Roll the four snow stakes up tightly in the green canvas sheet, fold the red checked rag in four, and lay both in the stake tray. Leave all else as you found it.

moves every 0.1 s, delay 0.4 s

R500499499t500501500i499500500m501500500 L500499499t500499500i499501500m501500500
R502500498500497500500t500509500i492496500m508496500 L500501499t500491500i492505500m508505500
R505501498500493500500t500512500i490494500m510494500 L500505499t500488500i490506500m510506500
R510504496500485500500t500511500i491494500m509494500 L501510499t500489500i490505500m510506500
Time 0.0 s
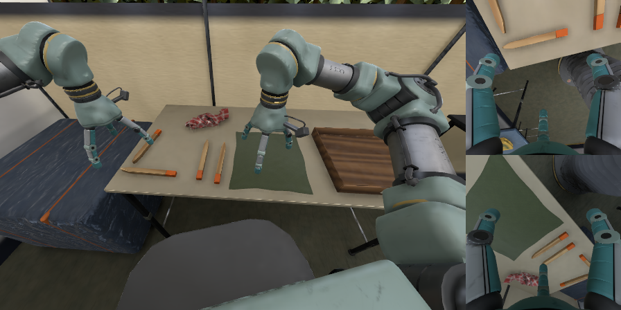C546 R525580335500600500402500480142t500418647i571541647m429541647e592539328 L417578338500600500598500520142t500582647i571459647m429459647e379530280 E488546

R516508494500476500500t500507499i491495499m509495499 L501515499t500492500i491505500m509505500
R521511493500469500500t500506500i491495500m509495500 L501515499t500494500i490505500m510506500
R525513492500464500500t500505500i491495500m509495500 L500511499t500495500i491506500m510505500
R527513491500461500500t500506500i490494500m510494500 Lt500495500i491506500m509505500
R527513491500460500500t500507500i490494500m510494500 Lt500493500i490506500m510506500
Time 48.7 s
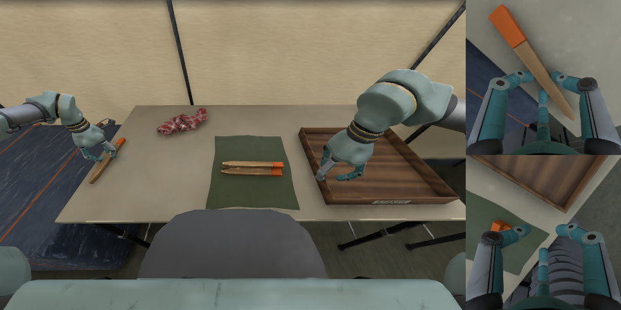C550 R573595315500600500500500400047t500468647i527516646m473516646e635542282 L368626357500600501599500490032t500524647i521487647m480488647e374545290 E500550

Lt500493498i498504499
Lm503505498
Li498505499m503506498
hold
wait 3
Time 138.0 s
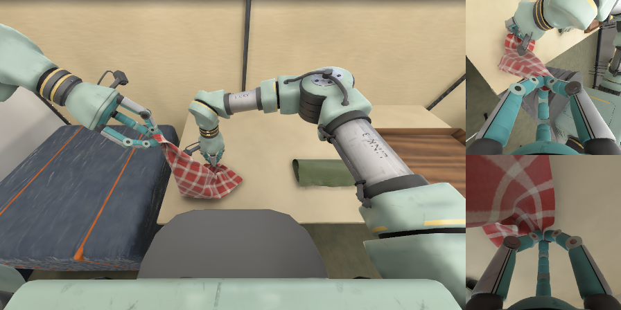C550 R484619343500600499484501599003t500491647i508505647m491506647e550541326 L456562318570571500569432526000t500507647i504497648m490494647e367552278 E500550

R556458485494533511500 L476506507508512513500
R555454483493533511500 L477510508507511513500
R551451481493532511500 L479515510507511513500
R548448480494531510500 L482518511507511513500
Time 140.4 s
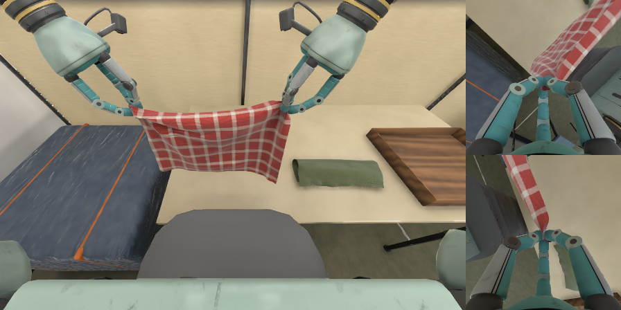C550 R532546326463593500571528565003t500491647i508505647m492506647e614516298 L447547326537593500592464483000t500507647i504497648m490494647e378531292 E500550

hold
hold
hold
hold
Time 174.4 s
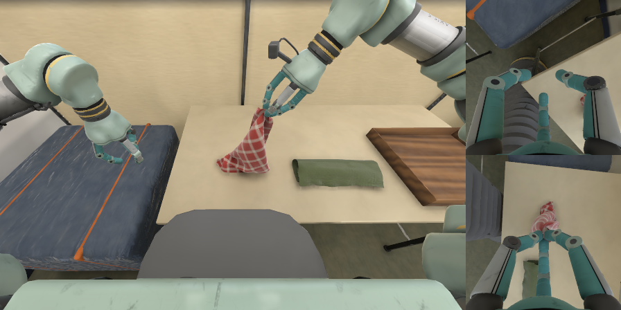C550 R525559341451587500538521590002t500492647i508505647m492505647e611530306 L424589326500600500500500600047t500531646i527484646m472484646e370544284 E500550

R504528493493513501500 L538505496500480500500
R519522497493513501500 L543506495500477500500
R531513501493513500500 L545507495500476500500
R538506502492513500500 L545507495500476500500
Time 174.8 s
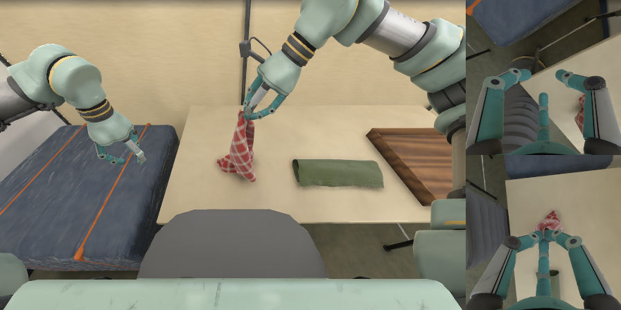C550 R512560337451587500552529581002t500492647i508505647m492505647e603530312 L427589326500600500496500600047t500531646i527484646m472484646e371545285 E500550

R541502503492512500500 L542506495500478500500
R543500504493512500500 L538505495500480500500
R543500505493512500500 L529504496500484500500
R541500504493512500500 L519503497500489500500
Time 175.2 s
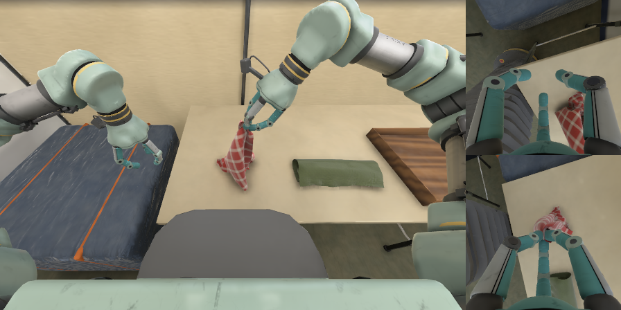C550 R516568336451587500563535569002t500492647i508505647m492505647e608536309 L439592324500600500472500596047t500531646i527484646m472484646e379548296 E500550

R534499503494510500500e519501483 L510501498
R525499502496507500500e513497487
R515498501498504499500e507498493 L502499499
Re503499497
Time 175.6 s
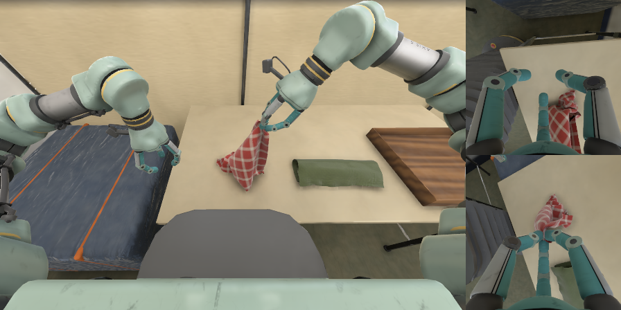C550 R528569338450587500571540558002t500492647i508505647m492505647e616537303 L450594323500600500453500588047t500531646i527484646m472484646e386551303 E500550

R503499499
hold
hold
hold
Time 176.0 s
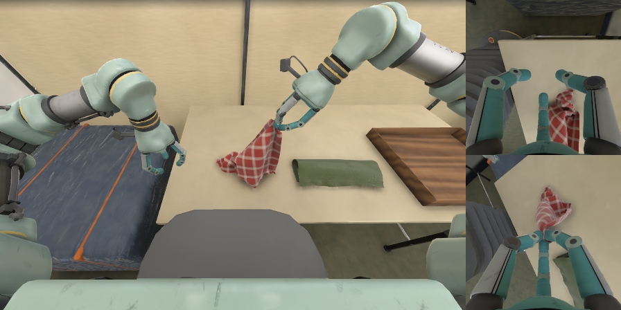C550 R535569339450587500575543551002t500492647i508505647m492505647e620537300 L452594323500600500450500587047t500531646i527484646m472484646e387552304 E500550

hold
hold
hold
hold
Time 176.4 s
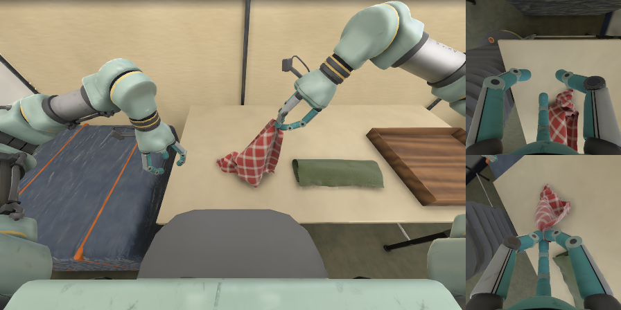C550 R536569339451587500575542550002t500492647i508505647m492505647e620537299 L452594323500600500450500587047t500531646i527484646m472484646e387552304 E500550

hold
hold
hold
hold
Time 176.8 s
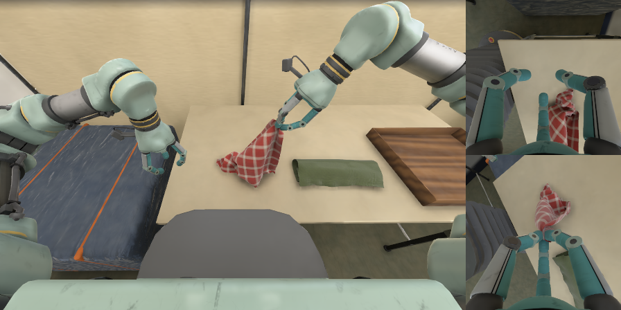C550 R536569339451587500575542550002t500492647i508505647m492505647e620537299 L452594323500600500450500587047t500531646i527484646m472484646e387552304 E500550

hold
hold
hold
hold
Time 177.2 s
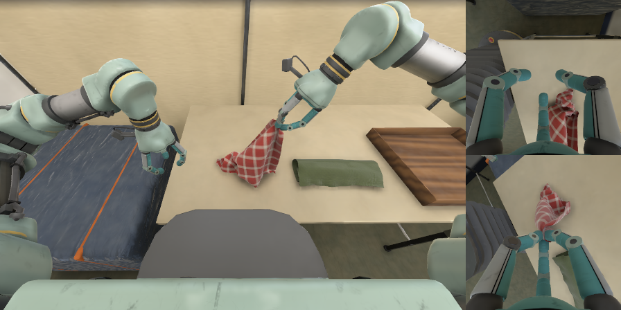C550 R536569339451587500575542550002t500492647i508505647m492505647e620537299 L452594323500600500450500587047t500531646i527484646m472484646e387552304 E500550

hold
R500502504 L505499498
R499507510 L512500498500499500500
R499515521 L524501498
R499522531 L534502498500498500500
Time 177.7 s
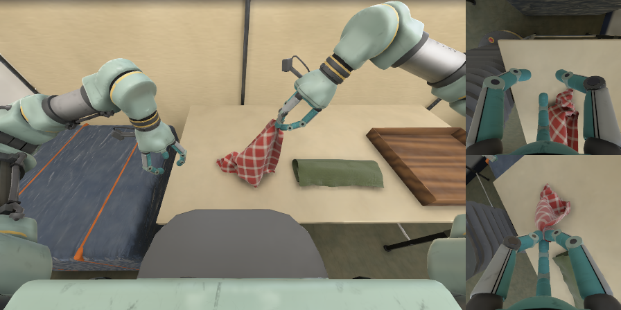C550 R536569339451587500575542550002t500492647i508505647m492505647e620537299 L452594323500600500450500587047t500531646i527484646m472484646e387552304 E500550

R498526538 L541503498500497500500
R498529541 L544503498
R498531543502501499500 L547503498500497500500
R498532545502501498500 L548503497500497500500
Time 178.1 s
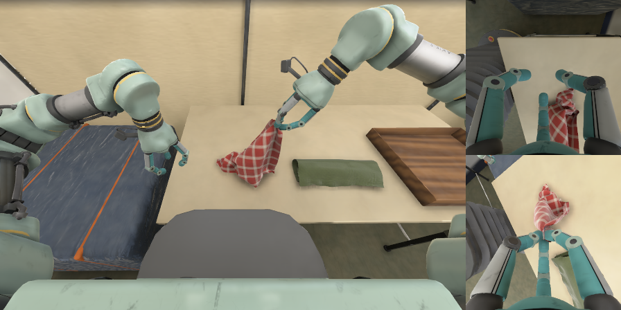C550 R536571342451587500575543550002t500492647i508505647m492505647e619537301 L455594323500600500449500586047t500531646i527484646m472484646e389552306 E500550

R497533546503501497500 L549503497501497500500
R497533547503500496500 L550503497501497500500
R497535546503500496500 L550503498500497499500
R497536545503500496500 L548503497500497499500
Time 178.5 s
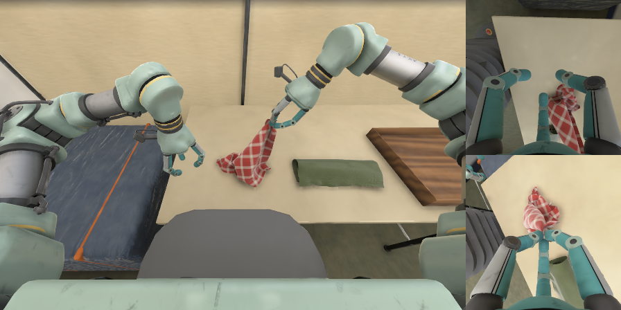C550 R535580355451587500575542550002t500492647i508505647m492505647e613542307 L469596323499600500447500585047t500531646i527484646m472484646e403554315 E500550

R497537542 L542502497e543508513
R497537540502501497500 L533502497500498500500
R497538538502501497500 L522501498
R496537536 L512500498
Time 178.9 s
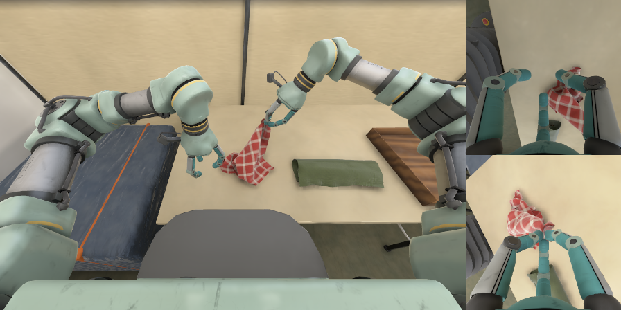C550 R535589367454589502577539551002t500492647i508505647m492505647e606545312 L481597322499600500445499583047t500531646i527484646m472484646e414555321 E500550

R497532530502500498500
R497524523 L502499499
R498514513
R499507506501500499500
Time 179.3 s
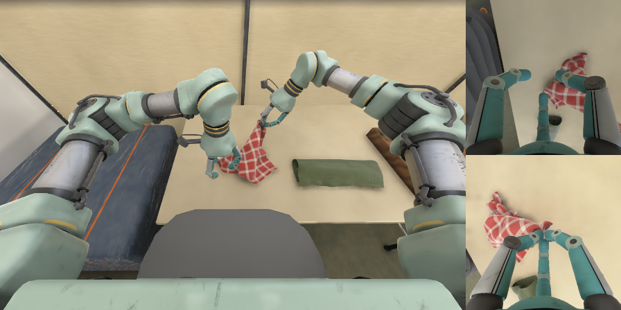C551 R534601380456590503578536551002t500492647i508505647m492505647e596549317 L493597322499600500443500582047t500531646i527484646m472484646e426556324 E500550

hold
hold
hold
L499499499
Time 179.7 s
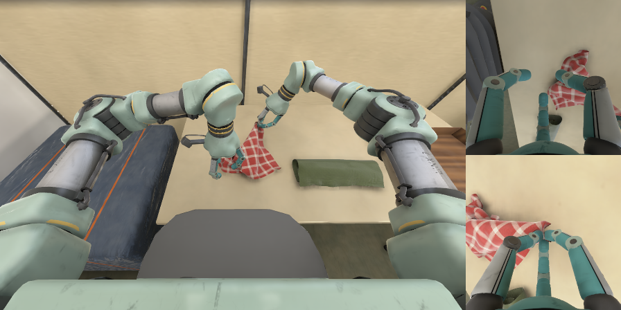C551 R534610389458591504578534552002t500492647i508505647m492505647e587554321 L494598322499600500442500582047t500531646i527484646m472484646e428556324 E500550

hold
hold
R499497498
L499499499
R499497498
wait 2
L505500502501498500500
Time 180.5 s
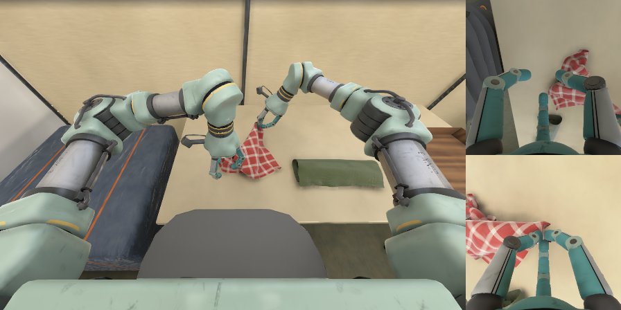C551 R534611389458591505579533552002t500492647i508505647m492505647e586554321 L494598322499600500443500582047t500531646i527484646m472484646e427556324 E500550

L514503506501495500500
L529507513501491500500
L543512519501487499500e538502506
L555515525501484499500e552503506
L562517529502481499500e559505504
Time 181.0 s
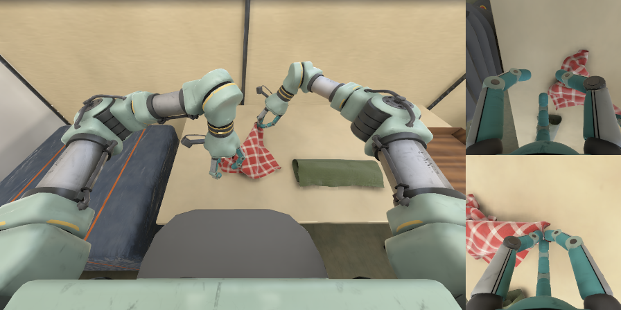C551 R533610389458591505579533552002t500492647i508505647m492505647e587554321 L495598322499600500442500581047t500531646i527484646m472484646e427557324 E500550

L566518530502480499500
L567519530502479499500e566504498
L566519530502480499500
L564520529502481500500
